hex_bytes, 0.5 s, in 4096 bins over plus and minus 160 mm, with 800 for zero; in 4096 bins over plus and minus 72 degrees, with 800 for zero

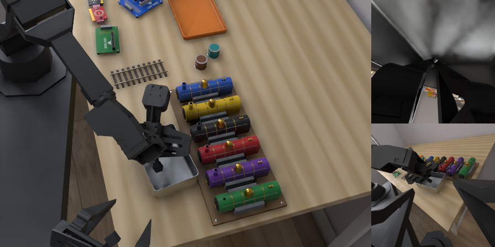R -61 669 259, 42 36 83, 88 6 -48, 66. L -7 817 501, 23 79 56, -97 12 23, 10. Camera 836, 4 83 55, 100 -5 0

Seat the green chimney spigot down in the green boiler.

8008008008008008000006077E350C7DF8057E2E8F
